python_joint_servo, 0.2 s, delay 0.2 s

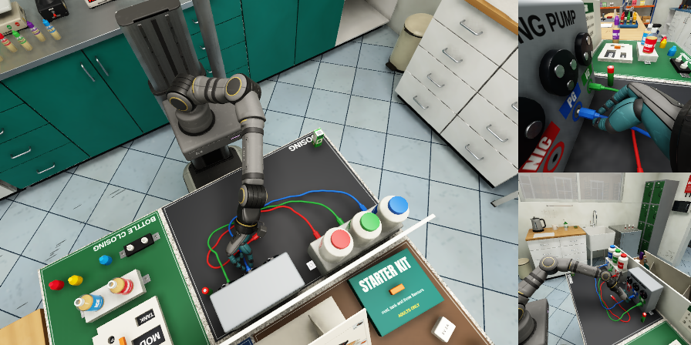R joints 133 -64 112 82 30 33 106, 663 -46 50, 69 7 -72, -8 -98 -17, 3, tips 13 27 105, 13 50 106, 5 36 62. Torso joints 535. Base. Camera 814 -18 899, -43 14 -89, 43 90 -6
arm.servo_j([2.329, -1.109, 1.954, 1.428, 0.527, 0.573, 1.852])
arm.gripper.move(0.003)
arm.move_thumb(0.013, 0.027, 0.105)
arm.move_index(0.013, 0.050, 0.106)
arm.move_middle(0.005, 0.036, 0.062)
torso.move(0.535)
base.move(0.000, 0.000, 0.000)

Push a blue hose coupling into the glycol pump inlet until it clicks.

arm.servo_j([2.334, -1.112, 1.952, 1.411, 0.526, 0.585, 1.856])
arm.gripper.move(0.000)
arm.move_thumb(0.014, 0.039, 0.101)
arm.move_index(0.015, 0.036, 0.102)
arm.move_middle(0.005, 0.037, 0.062)
